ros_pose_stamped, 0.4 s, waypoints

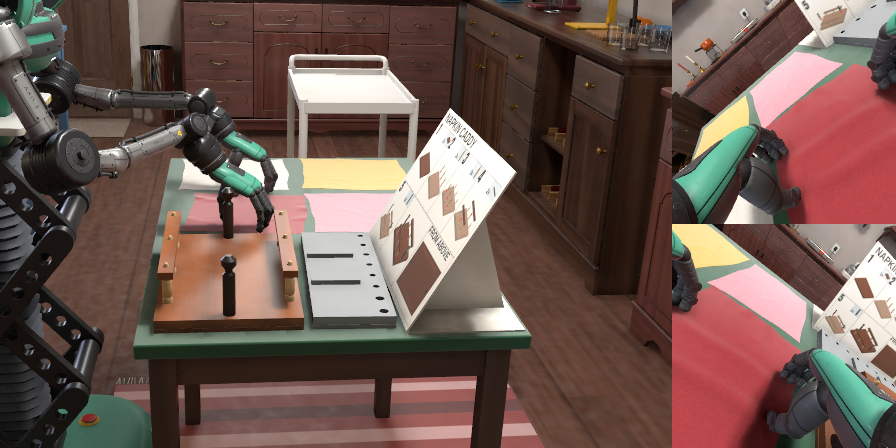R 423 42 775, 1 4 -100, 100 -8 1, 49, tips 15 15 124, 21 79 125, 4 78 125, -12 79 121, -28 81 109. L 442 244 775, 0 -4 -100, -100 9 -1, 49, tips 15 -15 124, 21 -78 125, 4 -79 125, -13 -79 121, -28 -81 109. Base. Camera 385 -1682 1406, 12 93 -34, 99 -12 3
right_pose: {position: {x: 0.4234, y: 0.0422, z: 0.7747}, orientation: {x: -0.736, y: -0.676, z: -0.016, w: 0.010}}
right_gripper: {position: 0.0490}
right_thumb: {thumb_x: 0.0151, thumb_y: 0.0146, thumb_z: 0.1241}
right_index: {index_x: 0.0209, index_y: 0.0790, index_z: 0.1253}
right_middle: {middle_x: 0.0041, middle_y: 0.0781, middle_z: 0.1248}
right_ring: {ring_x: -0.0123, ring_y: 0.0795, ring_z: 0.1214}
right_little: {little_x: -0.0275, little_y: 0.0813, little_z: 0.1092}
left_pose: {position: {x: 0.4422, y: 0.2436, z: 0.7752}, orientation: {x: 0.675, y: -0.738, z: 0.017, w: 0.013}}
left_gripper: {position: 0.0489}
left_thumb: {thumb_x: 0.0149, thumb_y: -0.0146, thumb_z: 0.1244}
left_index: {index_x: 0.0208, index_y: -0.0783, index_z: 0.1252}
left_middle: {middle_x: 0.0041, middle_y: -0.0787, middle_z: 0.1253}
left_ring: {ring_x: -0.0128, ring_y: -0.0794, ring_z: 0.1215}
left_little: {little_x: -0.0277, little_y: -0.0813, little_z: 0.1092}
base: {forward: 0.0000, left: 0.0000, turn_left: 0.000}

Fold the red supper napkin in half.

right_pose: {position: {x: 0.4195, y: 0.0427, z: 0.7727}, orientation: {x: -0.736, y: -0.677, z: -0.013, w: 0.014}}
right_gripper: {position: 0.0376}
right_thumb: {thumb_x: 0.0151, thumb_y: 0.0196, thumb_z: 0.1241}
right_index: {index_x: 0.0209, index_y: 0.0715, index_z: 0.1253}
right_middle: {middle_x: 0.0038, middle_y: 0.0727, middle_z: 0.1251}
right_ring: {ring_x: -0.0123, ring_y: 0.0718, ring_z: 0.1215}
right_little: {little_x: -0.0276, little_y: 0.0734, little_z: 0.1092}
left_pose: {position: {x: 0.4382, y: 0.2440, z: 0.7712}, orientation: {x: 0.675, y: -0.737, z: 0.015, w: 0.018}}
left_gripper: {position: 0.0368}
left_thumb: {thumb_x: 0.0148, thumb_y: -0.0210, thumb_z: 0.1245}
left_index: {index_x: 0.0208, index_y: -0.0707, index_z: 0.1253}
left_middle: {middle_x: 0.0041, middle_y: -0.0737, middle_z: 0.1253}
left_ring: {ring_x: -0.0127, ring_y: -0.0718, ring_z: 0.1215}
left_little: {little_x: -0.0278, little_y: -0.0734, little_z: 0.1092}
base: {forward: -0.0004, left: 0.0005, turn_left: 0.001}
